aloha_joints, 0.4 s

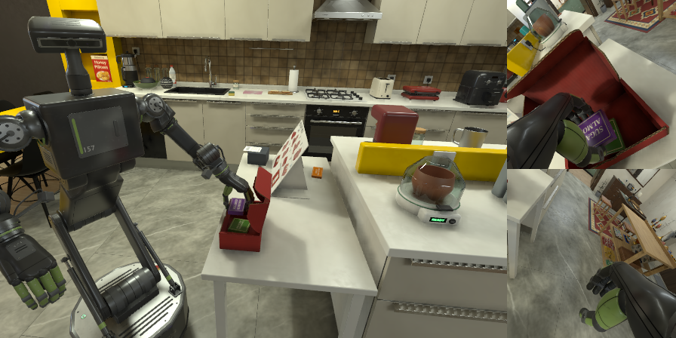R joints 13 73 -20 130 52 -65 37, 402 -296 886, 0 0 -100, 98 19 0, 33, tips 15 23 124, 21 71 125, 4 71 125, -12 72 121, -27 74 109. L joints 22 32 -24 120 9 -106 60, 460 264 847, -1 -1 -100, -83 -55 1, 52, tips 15 -12 124, 21 -79 125, 4 -79 125, -13 -79 121, -28 -90 109. Torso joints 393. Base. Camera 1013 -349 1394, -56 71 -43, 78 63 2
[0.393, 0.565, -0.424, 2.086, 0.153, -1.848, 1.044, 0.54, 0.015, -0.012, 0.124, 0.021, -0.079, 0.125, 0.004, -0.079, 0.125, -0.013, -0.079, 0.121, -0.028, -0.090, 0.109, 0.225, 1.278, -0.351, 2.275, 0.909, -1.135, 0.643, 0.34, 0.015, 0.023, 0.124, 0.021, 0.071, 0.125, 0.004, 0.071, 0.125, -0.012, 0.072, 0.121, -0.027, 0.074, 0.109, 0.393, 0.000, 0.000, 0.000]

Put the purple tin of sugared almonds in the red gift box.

[0.381, 0.573, -0.414, 2.002, 0.154, -1.753, 1.026, 0.38, 0.016, -0.025, 0.123, 0.021, -0.072, 0.125, 0.004, -0.073, 0.124, -0.013, -0.078, 0.121, -0.027, -0.091, 0.109, 0.225, 1.278, -0.351, 2.275, 0.909, -1.135, 0.643, 0.35, 0.015, 0.023, 0.124, 0.021, 0.070, 0.126, 0.004, 0.071, 0.125, -0.012, 0.072, 0.121, -0.028, 0.074, 0.109, 0.393, 0.000, 0.000, 0.000]
